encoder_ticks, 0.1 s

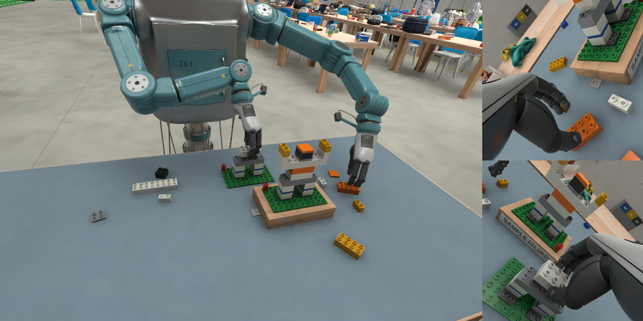R joints 64 -6 -82 95 20 -102 85, 421 112 113, 1 0 -100, 100 2 0, 26, tips 15 27 124, 23 68 125, 6 68 125. L joints 60 62 -67 76 89 -41 -22, 557 403 60, 0 0 -100, -89 45 0, 40, tips 15 -19 124, 24 -74 125, 7 -75 125. Torso joints 321. Base. Camera 1036 -114 524, -78 25 -57, 27 96 6
2778,1980,1113,3123,2273,886,3019,26,15,27,124,23,68,125,6,68,125,2727,2749,1287,2908,3065,1585,1801,40,15,-19,124,24,-74,125,7,-75,125,321,0,0,2048

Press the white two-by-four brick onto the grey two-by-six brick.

2778,1981,1114,3124,2274,887,3018,11,16,55,114,22,53,120,6,53,119,2726,2748,1287,2907,3066,1585,1801,40,15,-18,124,24,-74,125,7,-75,125,321,0,0,2048
